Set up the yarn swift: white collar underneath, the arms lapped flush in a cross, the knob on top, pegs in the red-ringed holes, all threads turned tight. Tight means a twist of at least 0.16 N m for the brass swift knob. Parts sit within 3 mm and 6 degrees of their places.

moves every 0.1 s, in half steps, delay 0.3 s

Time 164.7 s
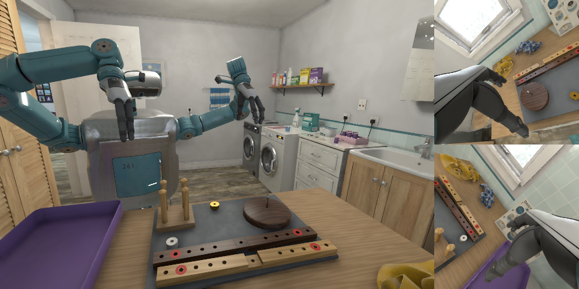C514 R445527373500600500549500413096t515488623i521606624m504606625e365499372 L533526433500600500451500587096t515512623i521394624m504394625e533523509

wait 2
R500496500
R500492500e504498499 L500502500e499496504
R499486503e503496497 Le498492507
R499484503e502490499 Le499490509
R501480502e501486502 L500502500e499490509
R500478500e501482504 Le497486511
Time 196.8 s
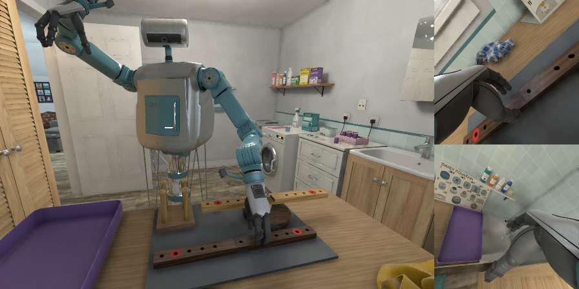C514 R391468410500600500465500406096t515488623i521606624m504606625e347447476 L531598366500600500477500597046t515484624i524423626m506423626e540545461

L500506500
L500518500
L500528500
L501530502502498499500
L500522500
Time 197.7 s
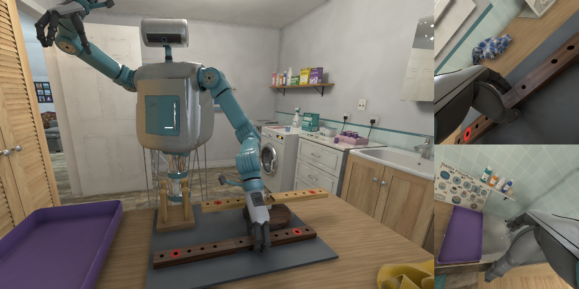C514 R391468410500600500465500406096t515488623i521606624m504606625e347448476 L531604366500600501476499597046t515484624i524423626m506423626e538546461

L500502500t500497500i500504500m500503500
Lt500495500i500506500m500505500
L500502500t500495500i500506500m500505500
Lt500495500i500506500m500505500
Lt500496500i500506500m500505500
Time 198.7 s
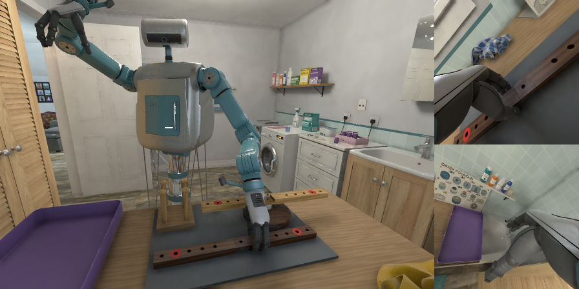C514 R391468410500600500465500406096t515488623i521606624m504606625e347447476 L531605366500600500476500597034t515479625i524430626m506430626e538546461

L502490499497500509500
L504478501495500518500t503467488i498519494m499516494
L506468500497500516500
L508460500
L530448495
L556440493500502500500
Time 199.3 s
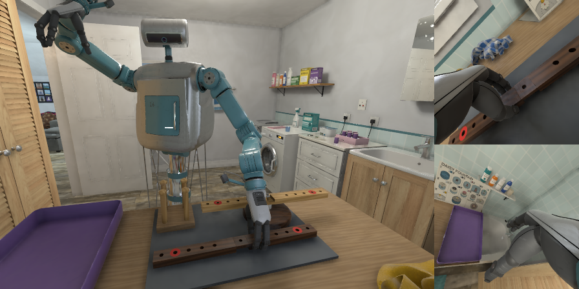C514 R391469410500600500465500406096t515488623i521606624m504606625e347448476 L531603366494600499476500597030t515476624i524432625m507431625e540546462

L563448493500514500500
L553464496500528500500
L544474499500536500500
L538478501500538500500
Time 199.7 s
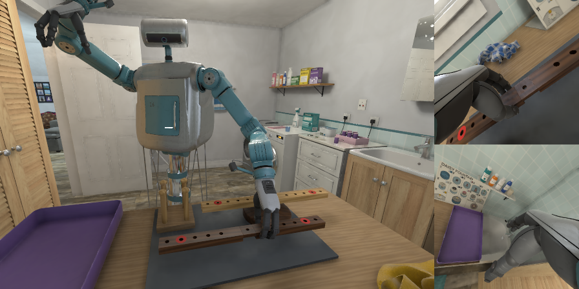C514 R391469410500600500465500406096t515488623i521606624m504606625e347447476 L537593365491600498477500597030t515476624i525432625m506431625e546541462

L534480502498538501500
L535482504499540503500
L533482511501540502500
L529480514500540500500t504466487
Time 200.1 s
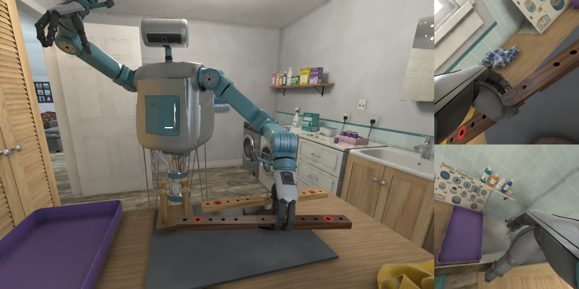C514 R391468410500600500465500406096t515488623i521606624m504606625e347448476 L546587365491600500496499600030t515476624i525432625m506431625e554532460

L526482521500540500500
L521484527500540500500
L514486531500540500500
L507486536500540500500
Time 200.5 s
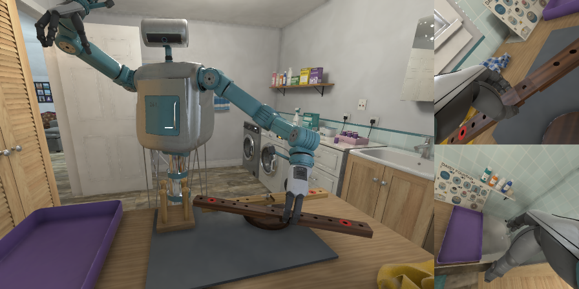C514 R391468410500600500465500406096t515488623i521606624m504606625e347448476 L554583367491600503528500596030t515476624i525432625m506431625e557527458

L501490537502540499500
L497492537502538499500
L493494538502538499500
L489496537500540500500
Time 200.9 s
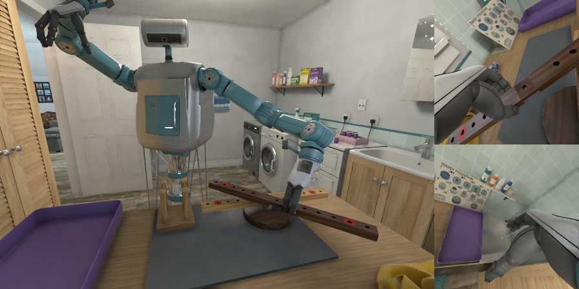C514 R391468410500600500465500406096t515488623i521606624m504606625e347447476 L557580372492600504551501586030t515476624i525432625m506431625e558524457

L487498538500540500500
L484500536503538501500t505467487i497519494
L484502536503538501500
L484502534500540500500
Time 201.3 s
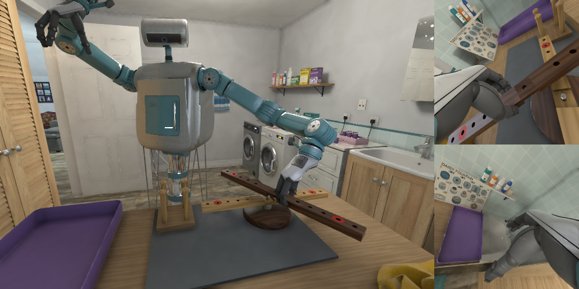C514 R391468410500600500465500406096t515488623i521606624m504606625e347447476 L556579381494600507576500565030t515476624i525432625m506431625e559523458

L483506533500538500500
L484510528503534501500
L490512520503526501500
L495508510500516500500
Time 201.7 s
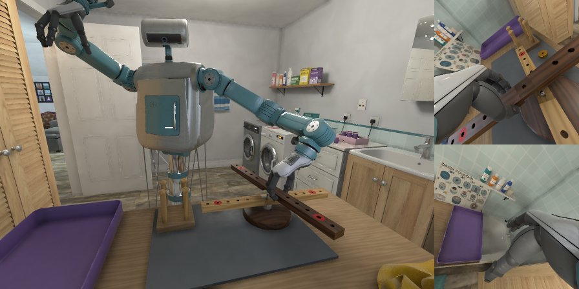C514 R391468410500600500465500406096t515488623i521606624m504606625e347447476 L553579389496600508591500541030t516476624i524431626m506431625e560523458

L499504503500508500500
hold
L500500500
hold
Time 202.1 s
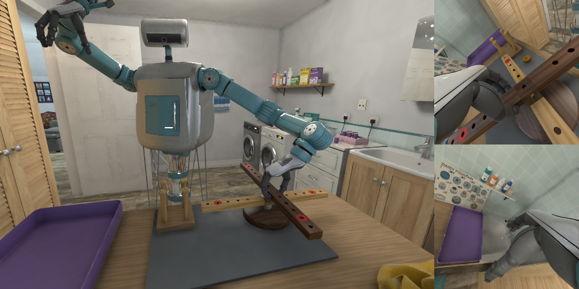C514 R391468410500600500465500406096t515488623i521606624m504606625e347447476 L551581393498600509597500523030t516476624i524431626m506431625e559523457

hold
L500502500
L500506500
L498510501
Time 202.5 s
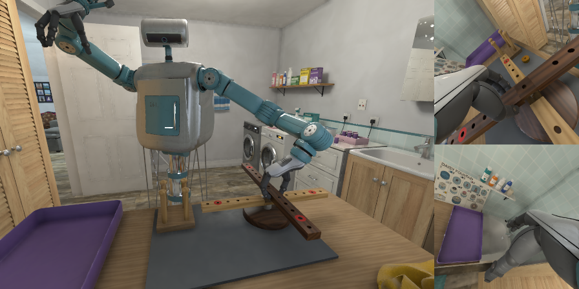C514 R391468410500600500465500406096t515488623i521606624m504606625e347447476 L551582393498600509598500521030t516476624i524431626m506431625e559523457

L498510501
L498510501
L500510500
L500510500499500498500
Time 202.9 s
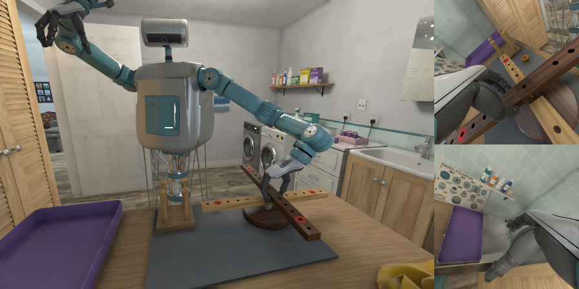C514 R391468410500600500465500406096t515488623i521606624m504606625e347447476 L551583393498600509598500521030t516476624i524431626m506431625e558524456

L500510500
L500510500
L500512500
L500512500
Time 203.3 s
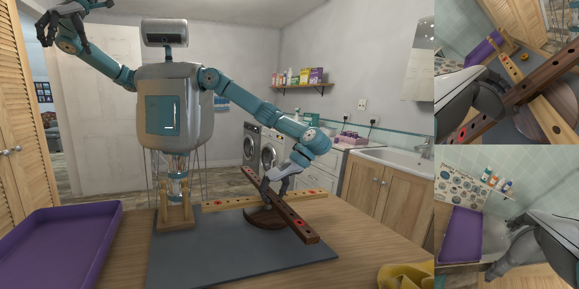C514 R391468410500600500465500406096t515488623i521606624m504606625e347447476 L551586393498600509598500521030t516476624i524431626m506431625e557525456

L500510500
L499508498
L497506499
L499502498
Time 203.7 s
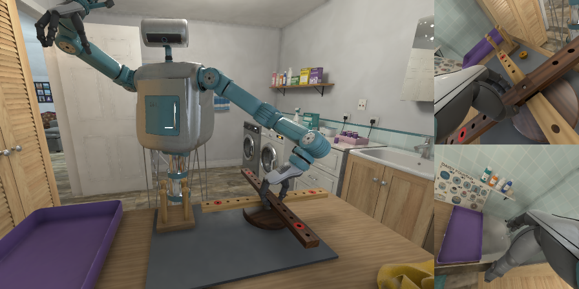C514 R391468410500600500465500406096t515488623i521606624m504606625e347447476 L551588393499600509598499521030t516476624i524431626m506431625e557526456

L502500499
L504500501
L503502503m499515495
L499502503
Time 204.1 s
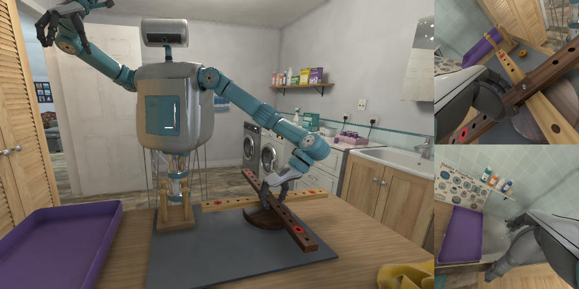C514 R391468410500600500465500406096t515488623i521606624m504606625e347447476 L550590393499600509598500521030t516476624i524432626m506431625e556526455

L494502502
L496504499
L497506499
L500510500
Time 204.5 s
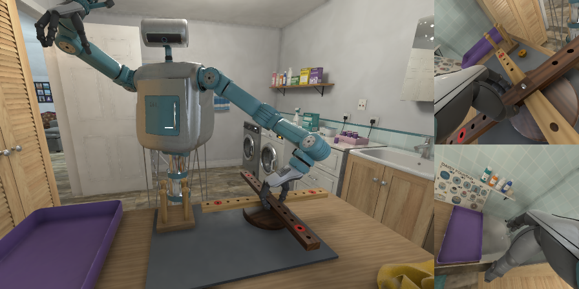C514 R391468410500600500465500406096t515488623i521606624m504606625e347447476 L551590393499600509598499521030t516476624i524431626m506431625e556526455

L500508500
hold
hold
hold
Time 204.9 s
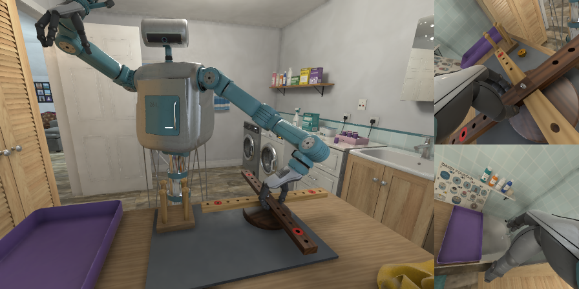C514 R392468410500600500465500406096t515488623i521606624m504606625e347447476 L551592393499600509598499521030t516476624i524432626m506431625e555527455

Lt502482496i499510498m500508498
L502498499t501500500i500501500m500501500
Lt500501500i500499500m500499500
L500496500t500501500i500498500m500498500
Lt500501500i500498500m500497500
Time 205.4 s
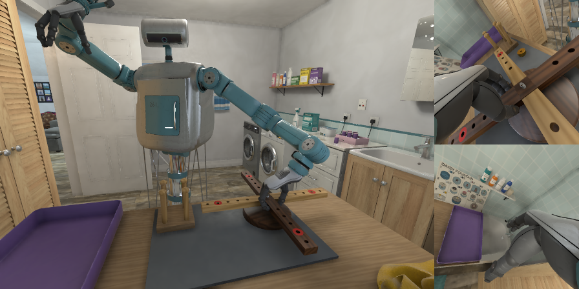C514 R391468410500600500465500406096t515488623i521606624m504606625e347447476 L551592393499600509598500521030t516476624i524432626m506431625e555527455

L500494500t500502500i500497500m500497500
L500484500t499506500i500494500m500494500
L500472500t499504500m500496500
L500466500m500497500
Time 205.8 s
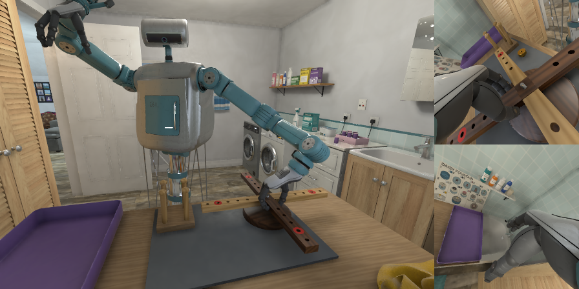C514 R391468410500600500465500406096t515488623i521606624m504606625e347447476 L551592393499600509598500521035t516479624i524429626m506429625e555527455

L500466500
L500478500t500499500
hold
hold
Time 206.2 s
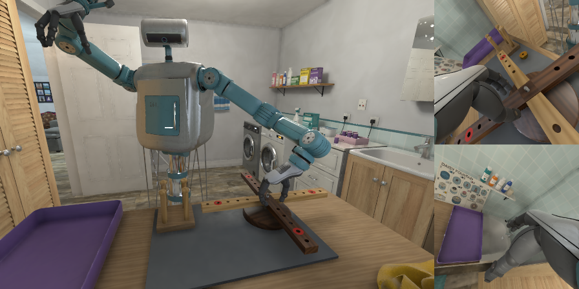C514 R391468410500600500465500406096t515488623i521606624m504606625e347447476 L551588393499600509598499521045t515483624i524424626m506424625e557525456

L500500500
hold
Lt500501500i499499500m500501500
Lt500507501i498492501m499510495
Lt499518501i495481501m499523480
Lt500525499i495476498m500530461
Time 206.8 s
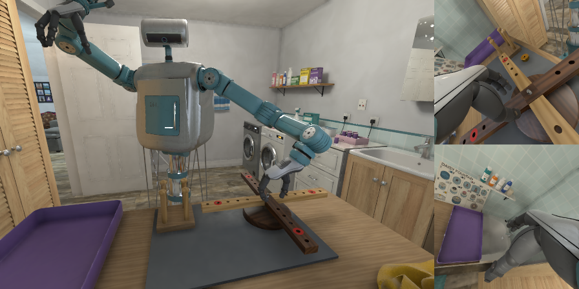C514 R391468410500600500465500406096t515488623i521606624m504606625e347447476 L551584393499600509598499521044t515483624i524423626m506424625e558524456

Lt500523498i494480497m501522456
Li495489497m501511472
hold
Lm500500495
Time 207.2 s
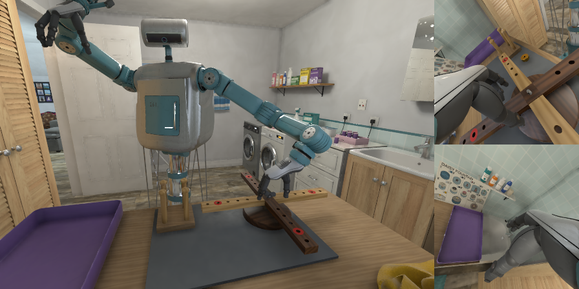C514 R391468410500600500465500406096t515488623i521606624m504606625e347447476 L551584393499600509598499521057t515498626i520406627m505447606e558524456

hold
L498492501500502500500t500491501i500505501
L493480504t500485501i500511501
L474470510498504501500t500485501i500511501
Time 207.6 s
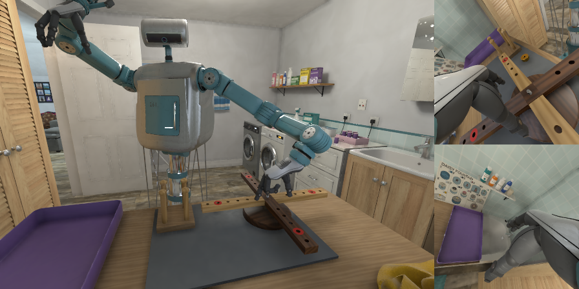C514 R391468410500600500465500406096t515488623i521606624m504606625e347447476 L551584393499600509598499521071t515512623i516395624m506457576e558524456

L444468522496508501500t500488500i500513500
L418478532496512499500t500488500i500513500e514506544
L403494537496512499500t500487500i500513500e507512542
L397510539496512501500t500494500i500511500
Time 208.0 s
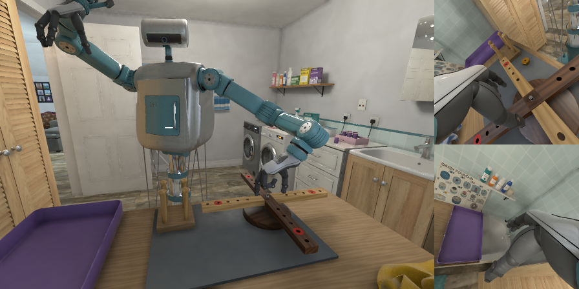C514 R391468410500600500465500406096t515488623i521606624m504606625e347447476 L548580394499600508598500519054t515499624i516405625m506456575e559523459

L397522539497512503500t500496500i500505500
L399532538496512501500t500498500i500504500
L403542537496512501500
L411552532496510501500t500501500i500501500
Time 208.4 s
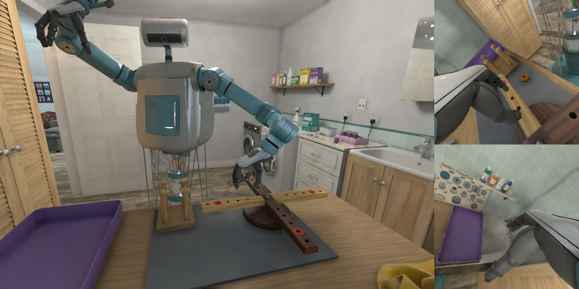C514 R391468410500600500465500406096t515488623i521606624m504606625e347447476 L527579402500600505600499510033t515486624i516421625m506456575e561526467

L425562528494510502500t500494499i500508499m500500498
L446560521496510501500t500499500i500501500m500500499
L470548511498506501500t500494499i500505499
L490530503498504501500t500501500i500497500m500500501
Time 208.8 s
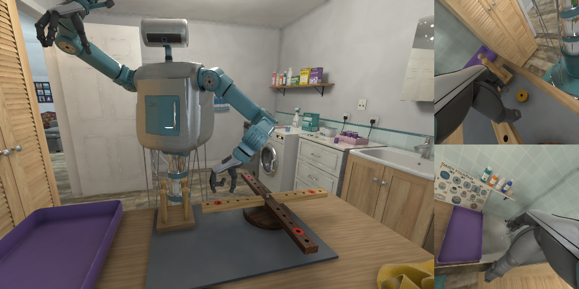C514 R391468410500600500465500406096t515488623i521606624m504606625e347447476 L507589409500600502600500502030t515485624i516423625m506456575e557533470

L498512501
L500502500
hold
hold
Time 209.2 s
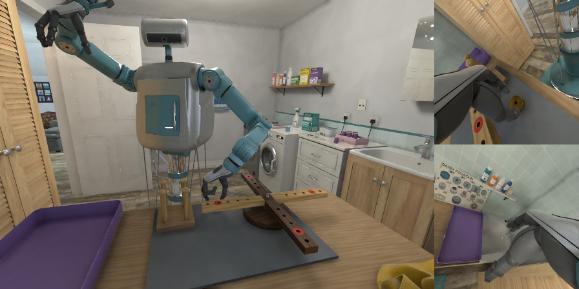C514 R391468410500600500465500406096t515488623i521606624m504606625e347447476 L501597411500600500600500497025t515481624i516426625m506456574e552538471

L500512500
L500522500
L500528500500498500500
L502526499
L500518500
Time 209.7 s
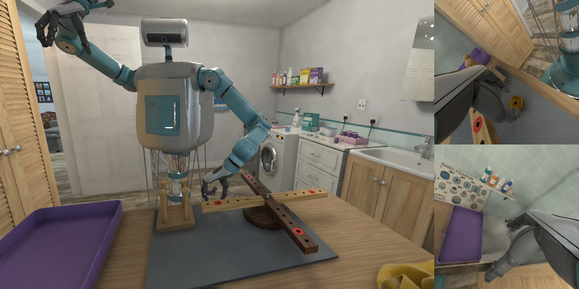C514 R391468410500600500465500406096t515488623i521606624m504606625e347447476 L501598411500600500600500497027t515483624i516424625m506456574e552539471

hold
hold
hold
Lt500495500i500504500
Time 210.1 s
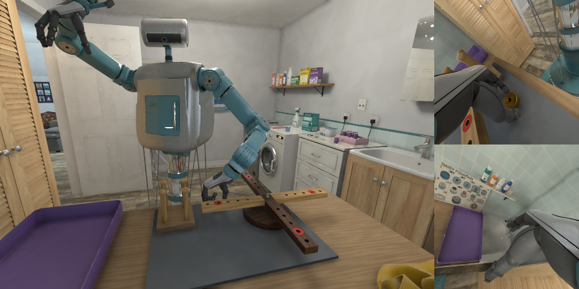C514 R391468410500600500465500406096t515488623i521606624m504606625e347447476 L501603411500600500600500498027t515483624i516424625m506456574e550540471

L502502499
hold
Lt500496500i500503500
Li500503500
Lt500497500
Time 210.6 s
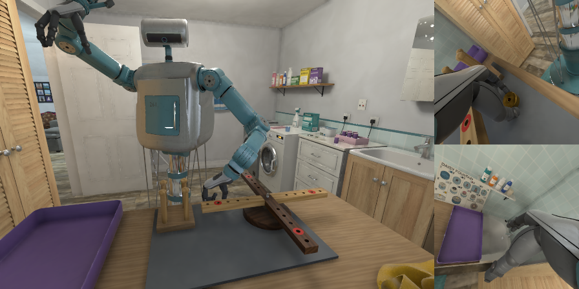C514 R391468410500600500465500406096t515488623i521606624m504606625e347447476 L502604411500600500600500498022t515479624i516427625m506456574e550540471

Lt500501500i500499500
L500498500t500496499i500503499m500500499
L500484500t501491498i501508498m500500497
L502468499500498500500t501488498i501512498
L510454499500486500500m500500497
L520444498500472500500t501489498m500500497
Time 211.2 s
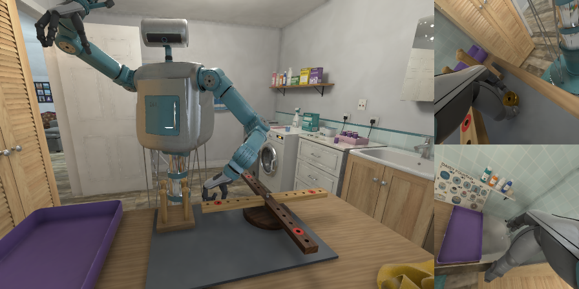C514 R391468410500600500465500406096t515488623i521606624m504606625e347447476 L501603411500600500600500498019t515477624i516429625m506456574e550540471

L536444495500464500500t501488497i501512497m500500497
L550452491500460500500m500500497
L562460489500460500500m500500497
L565466488500460500500
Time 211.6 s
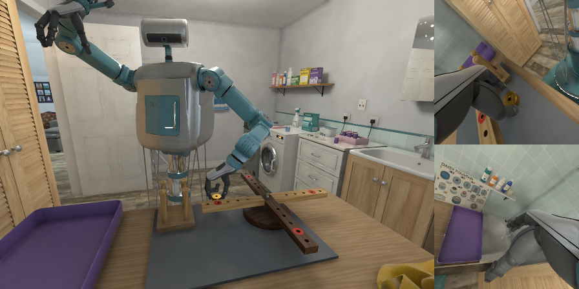C514 R391468410500600500465500406096t515488623i521606624m504606625e347447476 L505593411500600500599500511017t516475624i516430625m506456570e554537474

L568472489500460500500t500488497m500500497
L568476489500460500500
L570480489500460500500m500500497
L572484488500460500500
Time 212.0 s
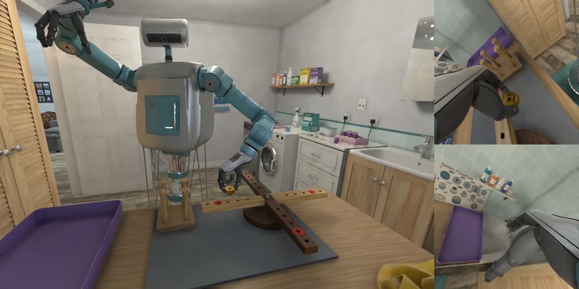C514 R391468410500600500465500406096t515488623i521606624m504606625e347447476 L517585408500600500592500540017t516475624i515431625m506456567e559532482

L572488488500460500500
L572490488500460500500m500499499
L569492487499462498500
L563496489499464498500
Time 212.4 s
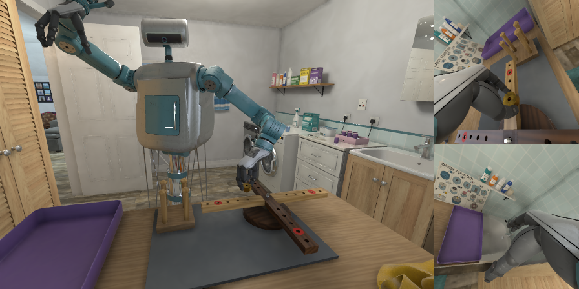C514 R391468410500600500465500406096t515488623i521606624m504606625e347447476 L530581406499600500579500562017t515475624i515431625m506456564e560531489

L546502492499474498500
L528506495500484500500
L514504498500492500500
hold
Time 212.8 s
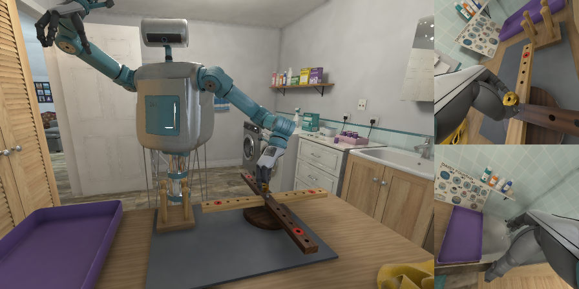C514 R391468410500600500465500406096t515488623i521606624m504606625e347447476 L546580403500600500556500583017t515475624i515431625m506455563e560531493

L500500500
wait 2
L498502501
L498506501
L499508503
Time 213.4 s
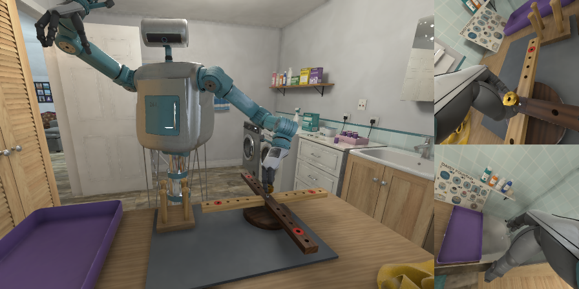C514 R391468410500600500465500406096t515488623i521606624m504606625e347447476 L549581403500600500552500585017t515475624i515431625m506455563e559532493

L501510502
L500510500
L499510498498500501500
L500510500
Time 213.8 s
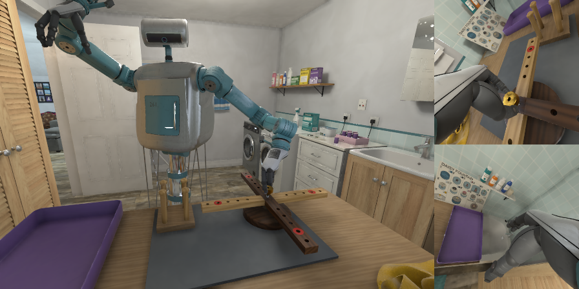C514 R391468410500600500465500406096t515488623i521606624m504606625e347447476 L548582403500600500552500585017t515475624i515431625m506455563e559532493

L500508500
hold
L500500500
hold
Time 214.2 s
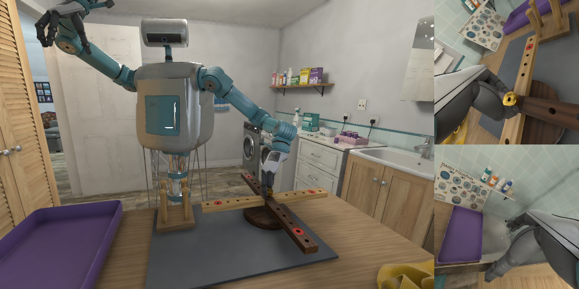C514 R391468410500600500465500406096t515488623i521606624m504606625e347447476 L549584403499600499552501585018t515476624i515431625m506455563e558533494

hold
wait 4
Le484518497
Le464542492
Le450556488
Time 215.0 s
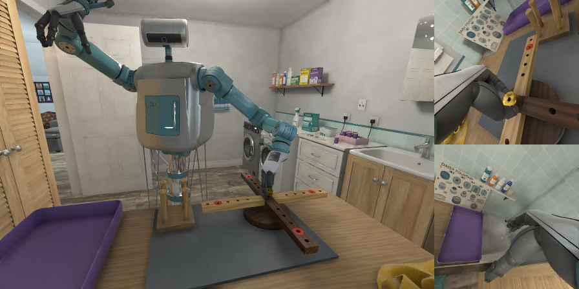C514 R391468410500600500465500406096t515488623i521606624m504606625e347447476 L549584403500600499552501585018t515476624i515431625m506455563e558533494

Le444556482
Le442552476
Le444546474
Le460530479
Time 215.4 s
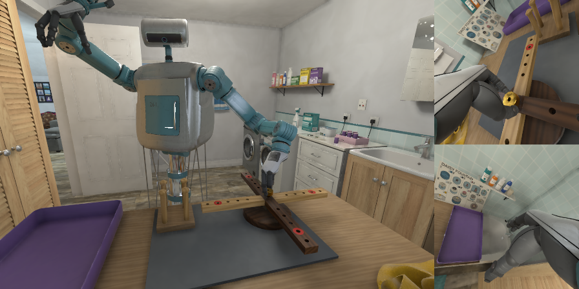C514 R391469410500600500465500406096t515488623i521606624m504606625e347448476 L549584403499600499552501585018t515476624i515431625m506455563e552540492

hold
hold
hold
L500500500500522500500t502483496i502515496
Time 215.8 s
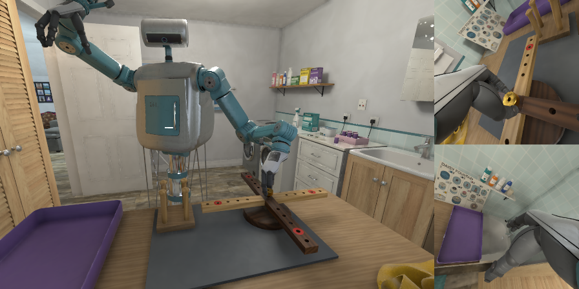C514 R391469410500600500465500406096t515488623i521606624m504606625e347447476 L549584403499600499552502585018t515476624i515431625m506455563e541550488

L502500499500548500500t502482496i502516496
L502502499502568499500
L502502499500580500500
L500502500500586500500
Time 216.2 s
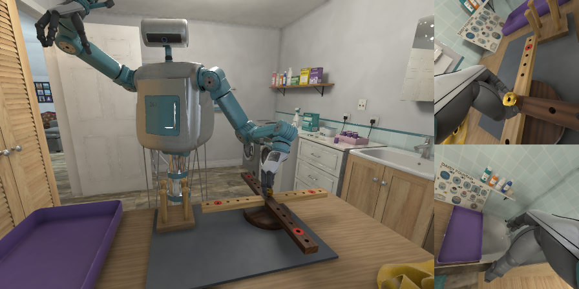C514 R391468410500600500465500406096t515488623i521606624m504606625e347447476 L548584403499600499553501585018t515476624i515431625m506455563e542549487

L499502498500586500500
L499504498502586499500
L500502500500582500500e520452431
L500502500500552500500
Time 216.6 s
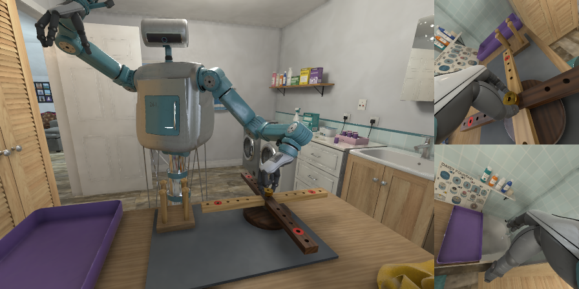C514 R391468410500600500465500406096t515488623i521606624m504606625e347447476 L549584403499600499588501548017t516475624i515431625m506455563e551541476

hold
hold
L500502500500500500500
hold
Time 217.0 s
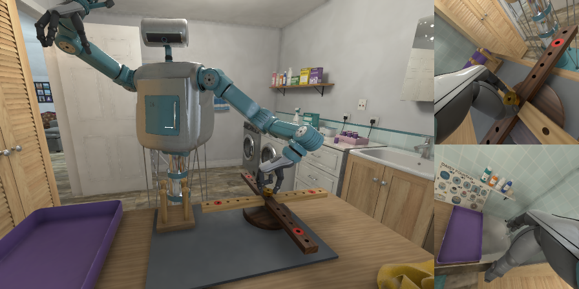C514 R391468410500600500465500406096t515488623i521606624m504606625e347447476 L549584403499600500599501488017t516475624i515431625m506455563e555532463

hold
L500504500500496500500t500491498i501509498
L500504500500488500500t499500500i500501500
L500504500500470500500t500501500i500499500
L500504500500450500500t500502500i500498500
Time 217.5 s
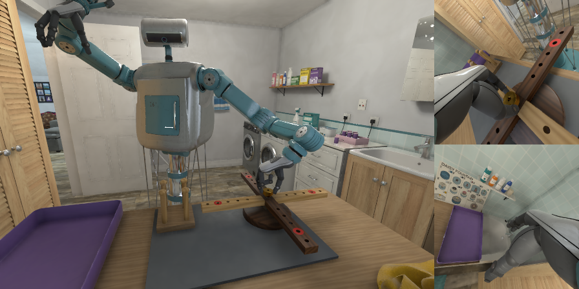C514 R391468410500600500465500406096t515488623i521606624m504606625e347447476 L549584403499600500599501487017t516475624i515431625m506455563e555532463

L500504500500422500500t501502500i500498500
L500502500500400500500t501502500i500498500
L501500502500392500500t501502500i500498500
L501498502500390500500t500503500m500501503
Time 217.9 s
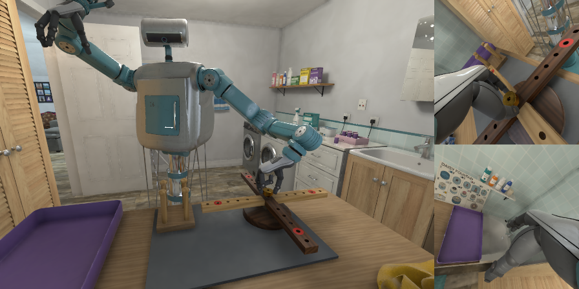C514 R391469410500600500465500406096t515488623i521606624m504606625e347447476 L549585403499600500600501507020t515477624i515429625m506455563e555534468

L500500500500390500500m500501506
L500500500500390500500i500499500e428550558
L498500501498390501500m500500506
L497500499498390501500m500500506e397554513
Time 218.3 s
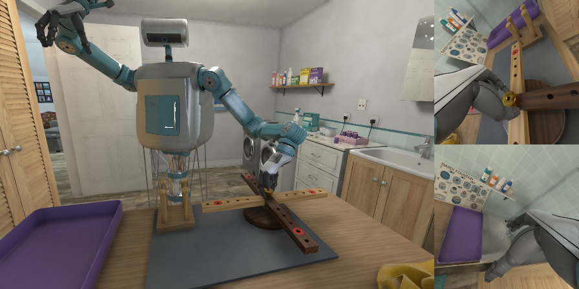C514 R391468410500600500465500406096t515488623i521606624m504606625e347447476 L549585403499600500568501573024t516479624i515427625m506455563e548544486

L497500499500390500500e404546494
L497502499502390499500m500500503e439526486
L499502498502390499500e476510478
L501500497500390500500m500500501e489506457
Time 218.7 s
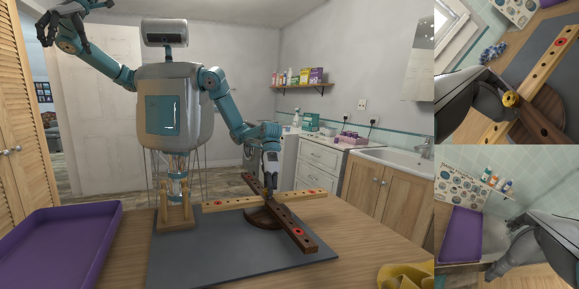C514 R391468410500600500465500406096t515488623i521606624m504606625e347447476 L549585403499600499505501600025t516481624i515426625m506456570e531554495

L502500499499390498500e471512436
L500500500501396497500e472508425
L497500499502432499500
hold
